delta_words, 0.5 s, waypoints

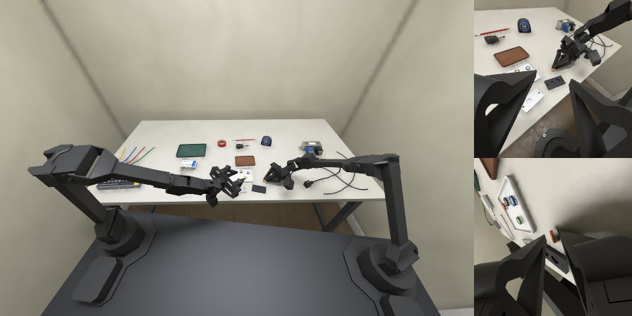R 162 691 550, -74 67 2, 67 74 -3, 18. L 10 527 436, 64 47 61, 67 5 -74, 45. Camera 1511, 0 69 72, 100 0 0

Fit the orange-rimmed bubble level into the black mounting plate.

R right 9 up 6 away 1 tipnear 1
